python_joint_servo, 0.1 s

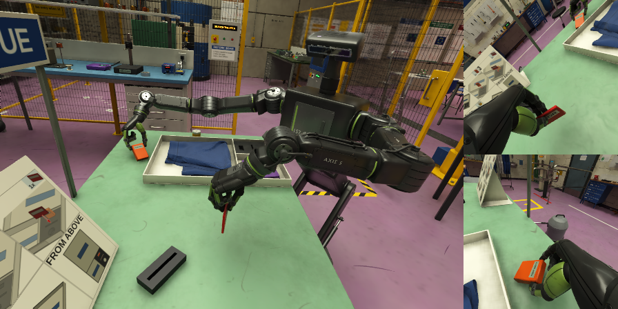R joints 61 56 -28 38 91 -75 -21, 567 -531 51, 1 48 -88, 100 -2 0, 30, tips 15 15 124, 15 77 126, 6 44 69, -10 41 62, -21 39 56. L joints 93 28 -85 74 93 -60 -4, 602 63 127, 0 0 -100, -64 77 0, 1, tips 15 -38 124, 23 -54 125, 7 -54 125, -10 -43 56, -22 -42 51. Torso joints 308. Base. Camera 953 393 524, -65 -61 -46, -71 70 9
right.servo_j([1.062, 0.973, -0.497, 0.658, 1.593, -1.313, -0.372])
right.gripper.move(0.030)
right.move_thumb(0.015, 0.015, 0.124)
right.move_index(0.015, 0.077, 0.126)
right.move_middle(0.006, 0.044, 0.069)
right.move_ring(-0.010, 0.041, 0.062)
right.move_little(-0.021, 0.039, 0.056)
left.servo_j([1.631, 0.491, -1.477, 1.298, 1.631, -1.053, -0.069])
left.gripper.move(0.001)
left.move_thumb(0.015, -0.038, 0.124)
left.move_index(0.023, -0.054, 0.125)
left.move_middle(0.007, -0.054, 0.125)
left.move_ring(-0.010, -0.043, 0.056)
left.move_little(-0.022, -0.042, 0.051)
torso.move(0.308)
base.move(0.000, 0.000, 0.000)

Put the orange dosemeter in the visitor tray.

right.servo_j([1.040, 0.986, -0.491, 0.713, 1.598, -1.310, -0.332])
right.gripper.move(0.015)
right.move_thumb(0.015, 0.019, 0.124)
right.move_index(0.015, 0.072, 0.125)
right.move_middle(0.006, 0.044, 0.070)
left.gripper.move(0.000)
left.move_thumb(0.017, -0.054, 0.118)
left.move_index(0.022, -0.044, 0.121)
left.move_middle(0.005, -0.047, 0.121)
left.move_ring(-0.010, -0.042, 0.056)
